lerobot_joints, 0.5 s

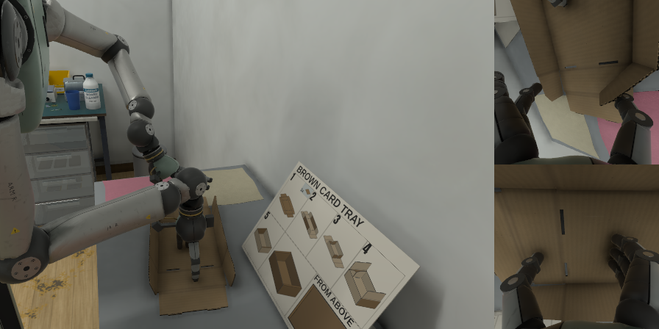R joints -7 2 -20 103 -5 -96 -58, 398 -105 19, 1 1 -100, 12 99 1, 105, tips 0 -63 145, 23 60 146, 0 60 146, -23 60 147. L joints 62 47 -112 119 -22 -49 101, 426 107 77, 44 -25 -86, -75 42 -50, 110, tips 0 66 145, 23 -103 129, 0 -63 147, -23 -103 129. Torso joints 855. Base. Camera 202 -793 670, 39 80 -45, 91 -41 8
{"right_j1.pos": -6.6, "right_j2.pos": 1.6, "right_j3.pos": -19.6, "right_j4.pos": 103.4, "right_j5.pos": -5.2, "right_j6.pos": -95.9, "right_j7.pos": -58.3, "right_grip.pos": 84, "right_thumb_x.pos": 0.0, "right_thumb_y.pos": -62.7, "right_thumb_z.pos": 145.1, "right_index_x.pos": 23.0, "right_index_y.pos": 60.2, "right_index_z.pos": 146.5, "right_middle_x.pos": 0.0, "right_middle_y.pos": 60.5, "right_middle_z.pos": 146.4, "right_ring_x.pos": -23.0, "right_ring_y.pos": 60.2, "right_ring_z.pos": 146.6, "left_j1.pos": 62.4, "left_j2.pos": 46.8, "left_j3.pos": -111.8, "left_j4.pos": 119.5, "left_j5.pos": -22.0, "left_j6.pos": -48.8, "left_j7.pos": 100.7, "left_grip.pos": 88, "left_thumb_x.pos": 0.0, "left_thumb_y.pos": 65.5, "left_thumb_z.pos": 144.9, "left_index_x.pos": 23.0, "left_index_y.pos": -102.7, "left_index_z.pos": 128.9, "left_middle_x.pos": 0.0, "left_middle_y.pos": -62.6, "left_middle_z.pos": 146.6, "left_ring_x.pos": -23.0, "left_ring_y.pos": -102.7, "left_ring_z.pos": 129.0, "t1.pos": 855.1, "forward.pos": 0.0, "left.pos": 0.0, "turn_left.pos": 0.0}

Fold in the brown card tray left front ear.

{"right_j1.pos": -7.1, "right_j2.pos": 2.8, "right_j3.pos": -20.8, "right_j4.pos": 101.5, "right_j5.pos": -5.4, "right_j6.pos": -93.4, "right_j7.pos": -57.9, "right_grip.pos": 72, "right_thumb_x.pos": 0.0, "right_thumb_y.pos": -51.8, "right_thumb_z.pos": 147.5, "right_index_x.pos": 23.0, "right_index_y.pos": 50.2, "right_index_z.pos": 149.5, "right_middle_x.pos": 0.0, "right_middle_y.pos": 60.5, "right_middle_z.pos": 146.6, "right_ring_x.pos": -23.0, "right_ring_y.pos": 60.6, "right_ring_z.pos": 147.2, "left_j1.pos": 63.6, "left_j2.pos": 40.3, "left_j3.pos": -109.0, "left_j4.pos": 116.7, "left_j5.pos": -29.8, "left_j6.pos": -49.6, "left_j7.pos": 108.8, "left_grip.pos": 86, "left_thumb_x.pos": 0.0, "left_thumb_y.pos": 63.7, "left_thumb_z.pos": 145.3, "left_index_x.pos": 23.0, "left_index_y.pos": -102.1, "left_index_z.pos": 128.8, "left_middle_x.pos": 0.0, "left_middle_y.pos": -63.0, "left_middle_z.pos": 146.5, "left_ring_x.pos": -23.0, "left_ring_y.pos": -102.9, "left_ring_z.pos": 129.4, "t1.pos": 853.7, "forward.pos": 0.0, "left.pos": 0.0, "turn_left.pos": 0.0}
